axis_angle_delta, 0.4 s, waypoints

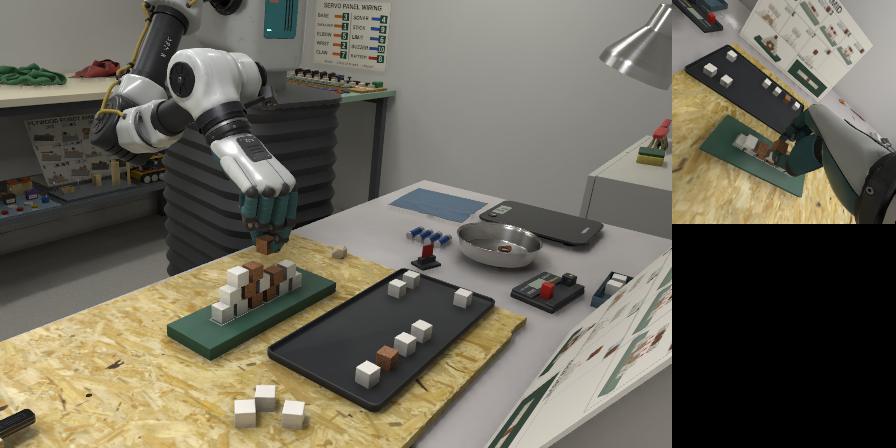R 518 -372 116, 1 0 -100, 99 14 1, 7, tips 16 31 124, 16 60 125, 7 45 63, -10 43 56, -22 42 51. Base. Camera 1059 -804 399, -65 67 -35, 70 71 6

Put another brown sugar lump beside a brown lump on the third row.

position: 0.0 0.0 -0.9; rotation: -0.72 -0.20 -0.67 0.1; gripper: 0.0; thumb: 0.1 1.1 -0.3; index: 0.1 -1.0 -0.3; middle: 0.0 0.0 0.0; ring: 0.0 -0.1 0.0; little: 0.0 0.0 0.0
base: 0.0 0.0 0.0
